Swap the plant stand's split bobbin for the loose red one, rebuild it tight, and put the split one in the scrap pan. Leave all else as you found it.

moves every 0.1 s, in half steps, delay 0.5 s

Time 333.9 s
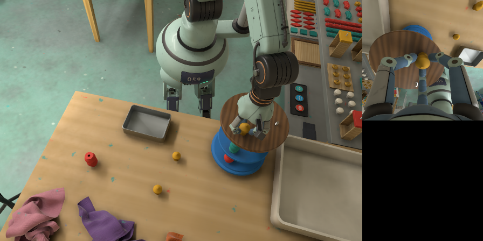C559 R555668353500600499407500537027t500478646i519511646m481510646e535567428

R500500500500386500500
R500500500500386500500
R500498500500384500500
R500498500500386500500
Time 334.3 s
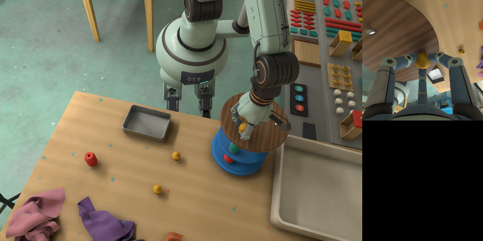C559 R555668353500600499411500454027t500479646i519511646m481511646e535567428

R500500500500384500500
R500500500500386500500
R500498500500386500500
R500498500500384500500
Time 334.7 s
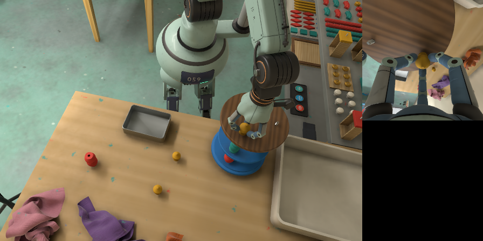C559 R555668353500600499477499403027t500479646i519511646m481511646e535567428

R500500500500386500500
R500500500500386500500
R500498500500386500500
R500498500500384500500
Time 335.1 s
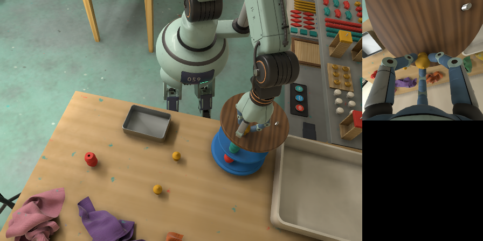C559 R555668353500600499559499420027t500479646i519511646m481511646e535567428

R500498500500386500500
R500496500500388500500
R500494500500386500500i491492495m511495495
R500492500500384500500
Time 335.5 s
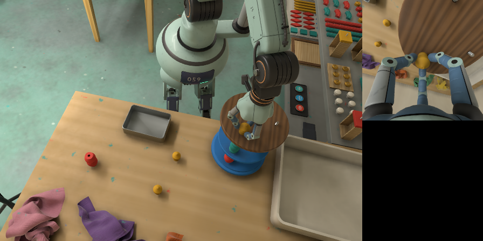C559 R555668353500600499598500482027t500479646i519511646m481511646e535567428

R500492502500394500500
R500496500500434500500
R500500500500476500500
hold
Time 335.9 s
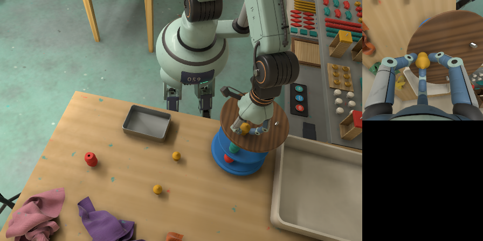C559 R555668352500600499570500571027t500479646i519511646m482511646e535567428

Rt500506498i493496497m506496498
R500496500
R500480498500508500500
R499464492500520500500
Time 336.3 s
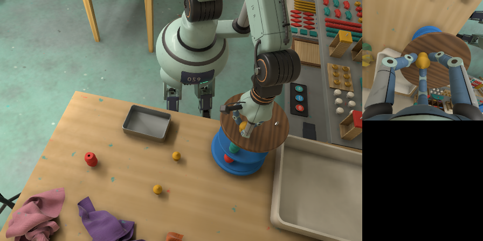C559 R555667353500600500526500596027t500479646i519510646m482511646e535567429

R496462471500544500500
R493476447500568500500
R489500432500590500500
R490522428500604500500t500507497i492494496m508495496
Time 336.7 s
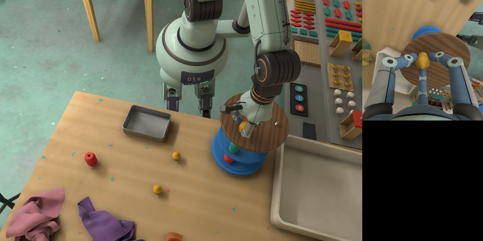C559 R555666353500600500527500596027t500479647i519511646m482511646e535566429

R491536434500608500500t500508497i491494496m509494496
R492542442500608502500t500509496i490493495m510494495
R493548451498610502500
R492554455498612500500
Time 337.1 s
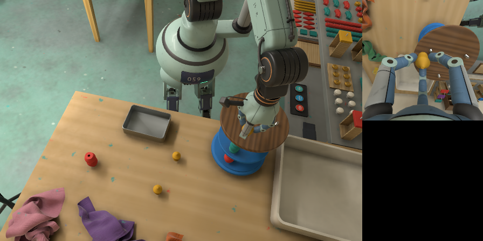C559 R554659345500600499562500578027t500479647i519511646m482511646e535568426

R494558459498612500500m509494496
R493562463498610500500
R494568467498608500500
R494578469500608500500
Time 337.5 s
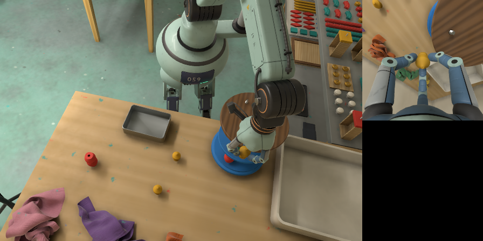C559 R551669330499600500600501498027t500479646i519511646m482511646e536579410

R496588471500596500500
R496596473498574502500
R497606477498544502500
R497606481498516500500
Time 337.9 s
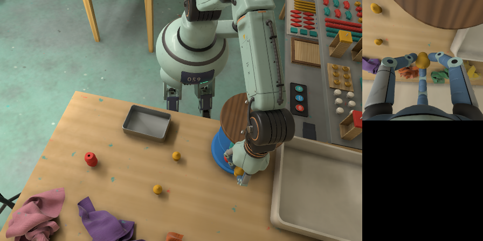C559 R550682321500600499565500424027t500479646i519511646m482511646e536588401

R498604488
R499600492
R499582496
R498562500
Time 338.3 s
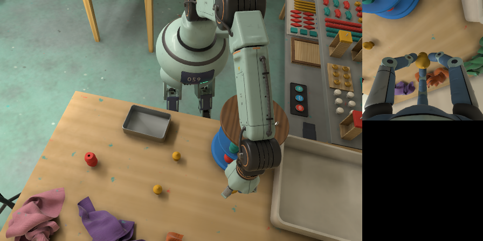C559 R549700316499600500517500402027t500479646i519511646m482511646e537597394

R500542500
R500530500
R500516500
hold
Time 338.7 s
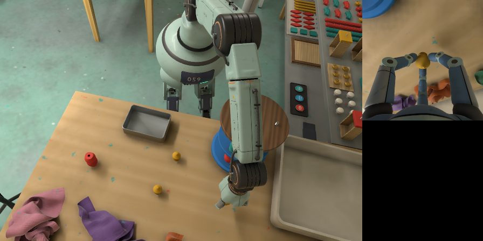C559 R549725313499600499514500401027t500479646i519511646m482511646e538614385

hold
Rt500506498i492496497m506495497
Rt500502499i497498499m502498499
Rt500499500i501500500m499501500
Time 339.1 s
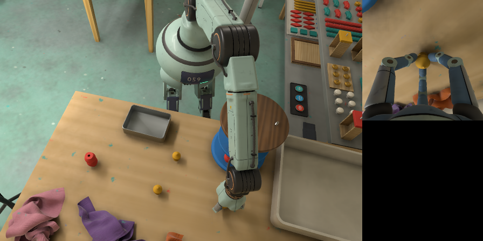C559 R549732313499600499515499401027t500479646i519511646m482511646e538618383

Rt500497500i503501500m498502500
Rt500495500i504502500m496503500
Rt500491500i508505500m493504500
Rt500494500i505503500
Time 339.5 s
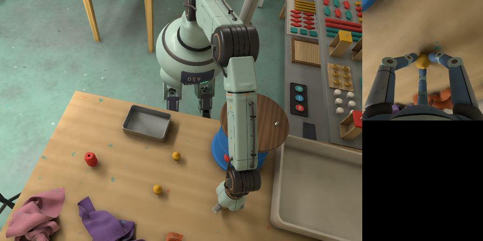C559 R549732313499600499515499401027t500479647i519511646m482511646e538618383

hold
hold
hold
R500498500
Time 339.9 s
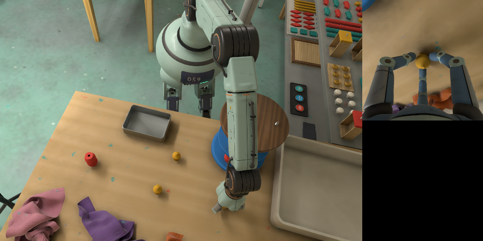C559 R549732313499600499515499401038t500472647i524513646m477514646e538618383

hold
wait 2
R500480500
R500458500502500500500
R495446507508506497500
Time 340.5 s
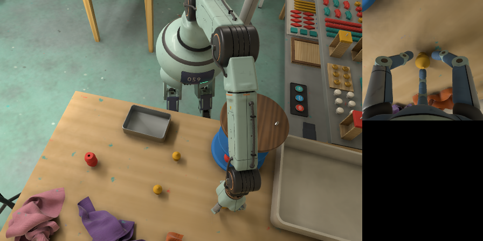C559 R549732313499600499515499401045t500469647i527515646m473516646e538618383

R488444514515516494500
R476442531528528488500
R467442548539538483500
R462450553541542479500
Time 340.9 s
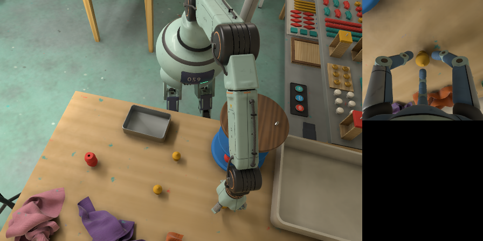C559 R549727313499600499515499401045t500469647i527515646m473516646e538616384

R462456555543544478500
R465464552544544476500
R465466552542546473500
R467468552540546471500
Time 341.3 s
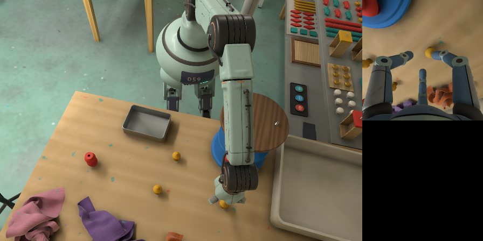C559 R544715320509598517496517402045t500469647i527515646m473516646e532612385

R467470552538544471500
R467472552536544471500
R468472554535546468500
R470472556533546466500
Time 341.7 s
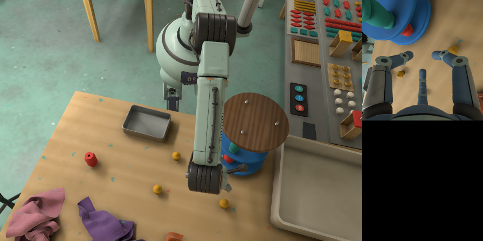C559 R537706332536585538471549418045t500469647i527515646m473516646e520612385

R470472556529546466500
R472470559527548465500
R473470563525548465500
R475468567523548465500
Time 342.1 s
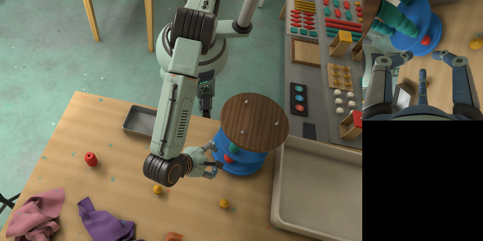C559 R531698344567562541462576447045t500469647i527515646m473516646e507610388

R479466568521548467500
R486464569517546468500
R499466564512540471500
R519474549509532475500
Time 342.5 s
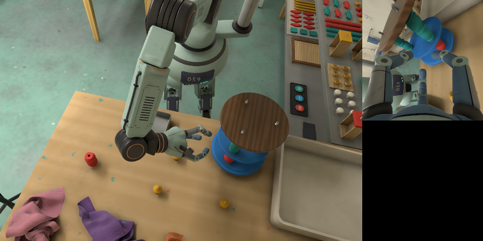C559 R525691357592534521470593478045t500469647i527515646m473516646e495605394

R536484529507524481500
R541492510506514489500
R535498497503506496500
R521500495
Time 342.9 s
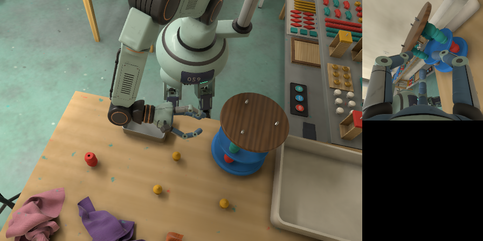C559 R523683371599510490490599497045t500469647i527515646m473516646e486598403

R506500499
hold
hold
R519500497500500498500t500505500i496498500m503498500
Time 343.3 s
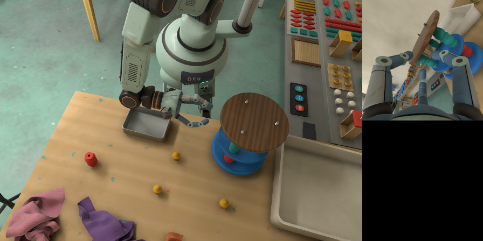C559 R531680373597502478499600501045t500469647i527515646m473516646e487596404

R537502493498500498500
R554502489t500505500m503498500
R562500486i497499500m503498500
R565500485t500503499i497498499m503498499
R565500485t500501500i499499500m502499500
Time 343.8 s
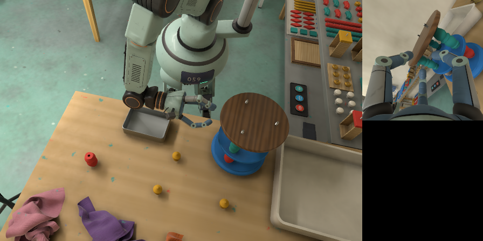C559 R532680373597501478499600501045t500469647i527515646m473516646e489596403

R560500486t500503499i497498499m503498499
R554500487t500499501i500500501m500500501
R542498490m500500501
R527498494502502502500
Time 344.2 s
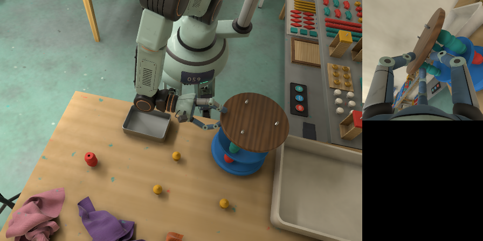C559 R544680371598500478500600500035t500475647i522513646m477513646e497596399

R512498498
hold
R500500500
hold
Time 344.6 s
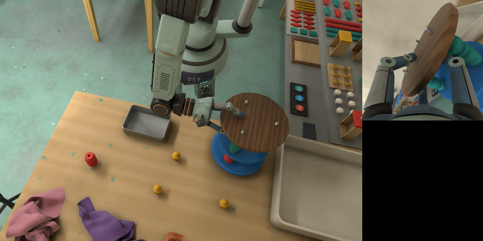C559 R556680368598500478500600500031t500477646i520511646m479512646e504595397

Rt500506500i495498500m504497500
hold
Rt500506500i495497500m505497500
Rt500506500i495497500m505497500
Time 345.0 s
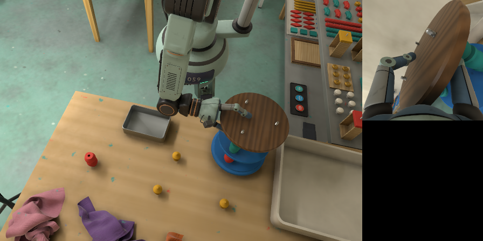C559 R559680367597501477499600501033t500475647i521512647m479512647e507594397

Rt500501499i495497500m505497500
Ri495497500m505497500
Ri500499500m505497500
Rm506496499
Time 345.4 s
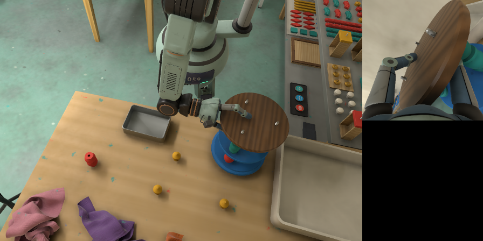C559 R560680367597501477499600501024t500480647i517510647m482510647e507594397

Rm506496499
Rm506495499
Rm506495499
Rt500508497i489494495m511492493
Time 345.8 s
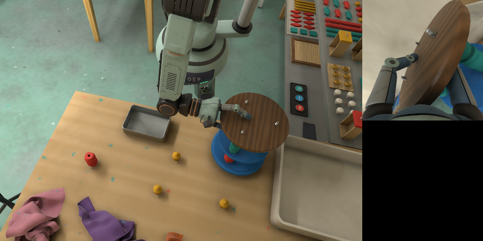C559 R560680367597502477499600501018t500480647i513508647m487508647e507594397

Rt500525486i470482477m530480473
Rt500538472i459476456m540474450
Rt500541466i461475451m539473445
Ri461475451m539473445
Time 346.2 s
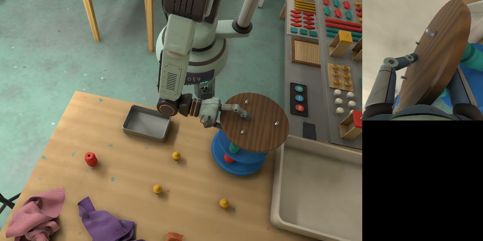C559 R560680367597502477499600501016t500480647i514508647m491507648e507594397

Rt500539468
Rt500539469
hold
R500496500
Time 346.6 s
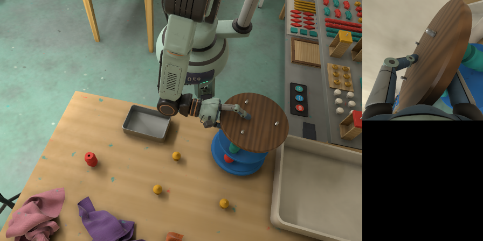C559 R560680367597501477499600501006t500483645i507507644m498506645e507594397

R500480500
R500460500
R498452500
R498456500
R500472500
hold
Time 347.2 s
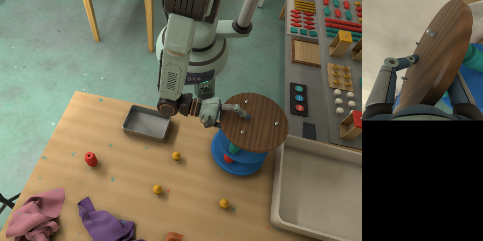C559 R560678367597502477498600501006t500484645i507507644m498507645e507593398

hold
hold
R492476497
R481452491500500500500
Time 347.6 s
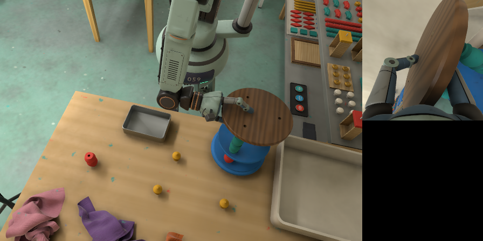C559 R560670367597502477498600501006t500484645i507507644m498507645e509586404

R462436483502502502500
R441430474503504505500
R426442466503506505500
R417462458503506505500
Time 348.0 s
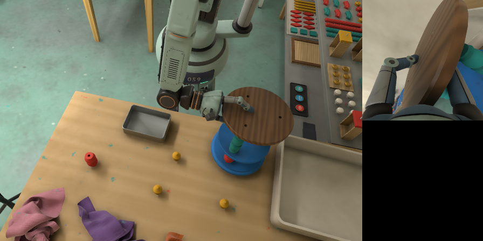C559 R559670367597502477498600501006t500484645i507507644m498507645e509586404

R411486455503506505500
R409510455505506507500
R415536458505508507500
R421556461505508507500
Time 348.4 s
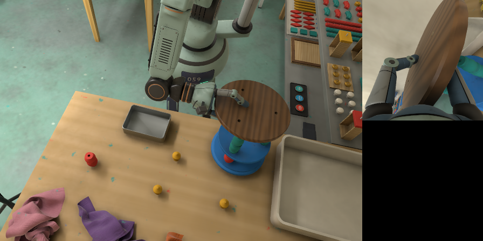C559 R547655361597506475495600504006t500484645i507507644m498507645e507576416

R432570466505508507500
R440580469503508506500
R449586475503508506500
R455592478505508507500
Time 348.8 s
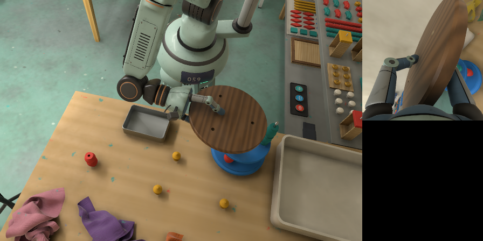C559 R528656352595512471490599508006t500484645i507507644m498507645e498580414

R462594481505508507500
R468596483505508509500
R474600486505508509500
R477600489505506507500
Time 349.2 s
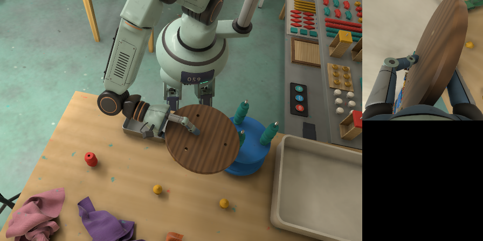C559 R514673345592518466485598512006t500484645i507507644m498507645e488593406

R481602491503506506500
R487600494503506506500
R492594497503506505500
R496582497503506505500
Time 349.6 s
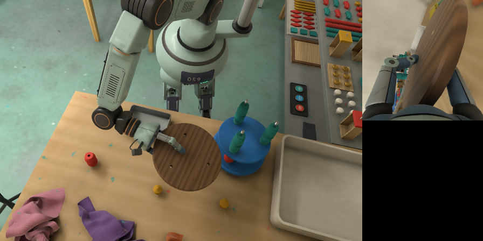C559 R507692341590524463481597516006t500484645i507507644m498507645e483603401

R498560498
R500542500
R500530502
R500522502
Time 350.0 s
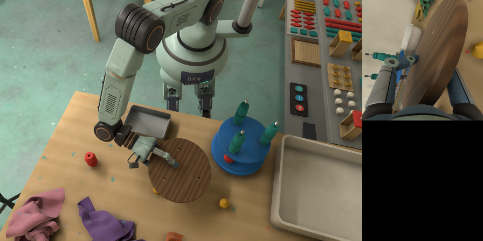C559 R503717339587529460477595520006t500484645i507507644m498507645e476623395

R500512500
hold
hold
R500506500t500523487i475485480m524483477
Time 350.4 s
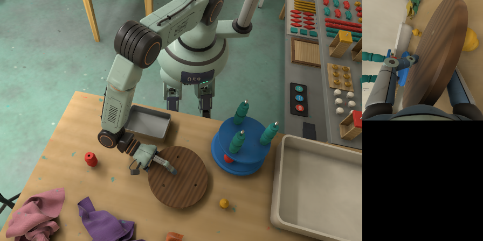C559 R503728339586531459476595521006t500484645i507507644m498507645e475632393

Rt500501500i499500500m501500500
Rt500498500i501501500m499501500
Rt500497500i503503500m497503500
Rt500494499i508505500m488506500
Rt500492500i509505502m485506501
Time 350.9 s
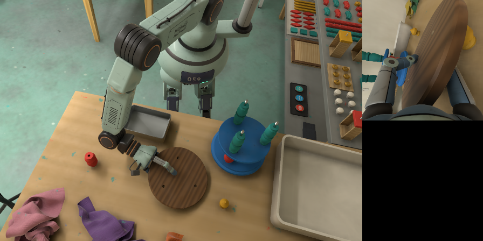C559 R503729339586530458477595521006t500483645i507505644m498506645e475633393

Rt500493500i509504502m487504501
Rt500499501m492502501
Rt500504501
Rt500505500m498500500
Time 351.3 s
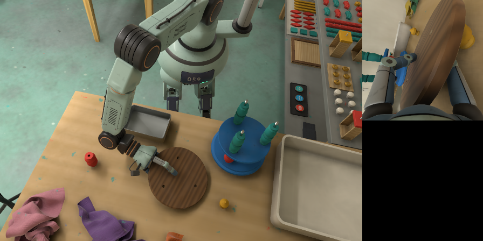C559 R503730339586530458477595521016t500477646i512508644m493509645e475633393

Rt500503500i501500500
Rm499500500
hold
R500498500496500501500t500493500i507504500m493504500
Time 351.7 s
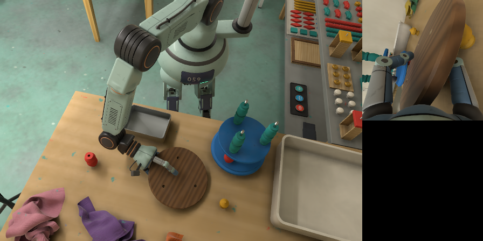C559 R503730339586530458476595521033t500472647i520512646m480513646e475633393

R500498500489498505500
R491496505489498505500
R474490513494498501500t500498500
R459484521m499500500
R448482525
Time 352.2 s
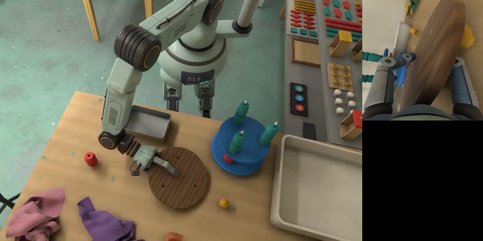C559 R503730339586530458476595520035t500474647i522513646m478513646e475633393

R446482527
R446482527
R446482527
R444482527
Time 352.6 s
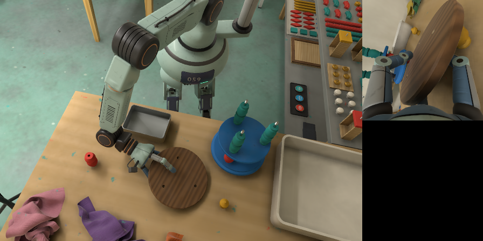C559 R498728341586530458474596514047t500468647i527516646m473516646e472632396

R455470522502494502500
R475450517501486508500
R501430510500474514500
R530418504501462520500
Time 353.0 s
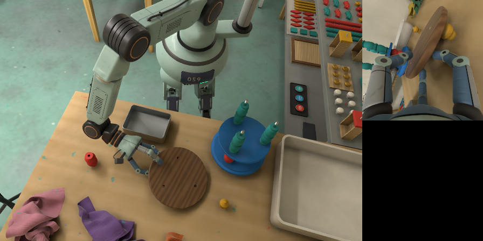C559 R487724346586530458474596514047t500468647i528516646m473516646e467630400

R551414499500452526500
R563416497498448530500
R569420497495446534500
R569428497491446533500
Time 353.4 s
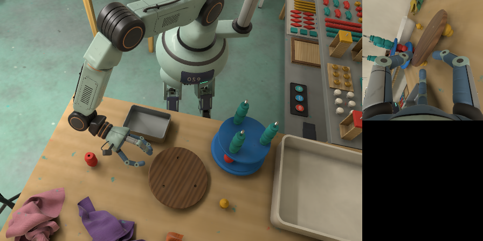C559 R480714351588535467467594512047t500468647i528516646m473516646e465622405

R571432498489444533500
R571436498487444533500
R571440498486446530500
R575440498482446530500
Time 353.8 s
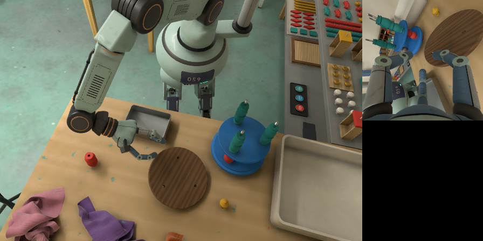C559 R492696352584555498445584494047t500468647i528516646m473516646e481603402

R575444500480448530500
R575446500478450529500
R579448501474450527500
R583448501472448526500
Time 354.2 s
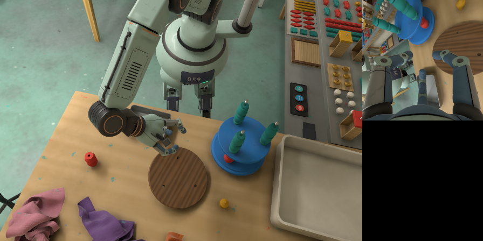C559 R507682352562575523436566461047t500468647i528516646m473516646e500589404

R587452502470450524500
R593452503468452524500
R593462503471456520500
R589476502474462515500
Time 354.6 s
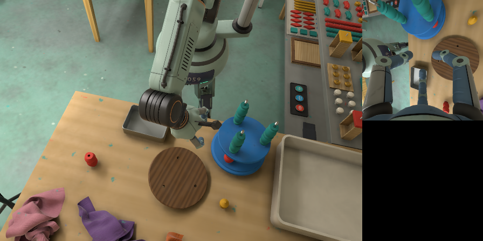C559 R523670352533590527446542427047t500468647i528516646m473516646e517577412

R576494502478470511500
R554516501483478508500
R530532500489484505500
R512538500494492501500
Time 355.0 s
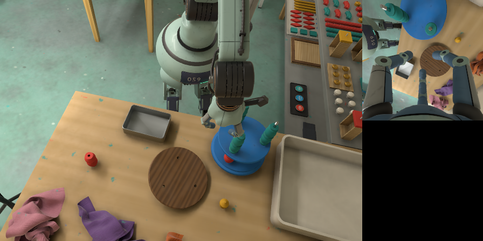C559 R542661352508599513472515405047t500468647i528516646m473516646e530568425

R502528500
R500514502
R500504500500500500500
hold
